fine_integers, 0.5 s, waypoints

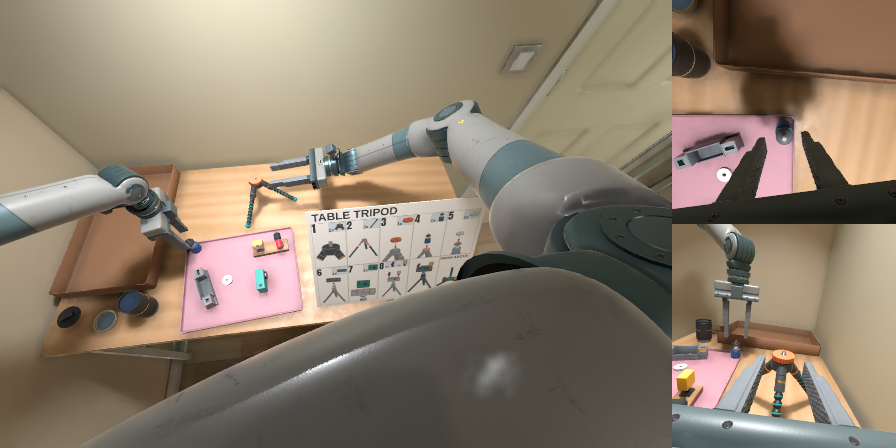R 695 -66 948, 30 94 -14, 95 -31 0, 57. L 624 252 891, 0 0 -100, 100 -7 0, 53. Base. Camera 118 -26 1612, 44 -20 -87, -40 -92 0
69456,-6625,94750,-15536,-11311,-13495,5660,62390,25202,89148,22931,21437,38,5266,0,0,0

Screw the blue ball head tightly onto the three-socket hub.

70508,-3164,94131,-15529,-11308,-13498,5660,62386,25178,83800,22933,21430,35,4782,19,2,0
